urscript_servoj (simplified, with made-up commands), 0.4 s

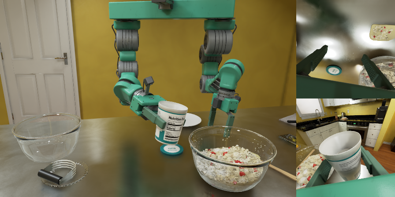R joints -22 5 36 74 61 -59 144, 600 150 222, 54 81 -23, 84 -51 18, 73. L joints 16 -63 66 114 128 149 53, 267 276 81, 9 -12 -99, 81 58 1, 104. Torso joints 416. Base. Camera 1222 274 488, -91 -29 -29, -31 95 0
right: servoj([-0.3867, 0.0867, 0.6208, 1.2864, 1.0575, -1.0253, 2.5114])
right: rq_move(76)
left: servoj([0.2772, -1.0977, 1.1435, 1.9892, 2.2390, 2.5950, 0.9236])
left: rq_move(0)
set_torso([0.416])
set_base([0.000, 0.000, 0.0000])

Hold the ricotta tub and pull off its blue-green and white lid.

right: servoj([-0.5305, 0.2399, 0.5524, 1.1633, 1.0824, -0.9902, 2.2326])
right: rq_move(109)
left: servoj([0.7428, -1.0140, 1.2819, 1.7909, 2.3517, 2.6951, 0.6176])
set_base([0.000, 0.000, -0.0001])
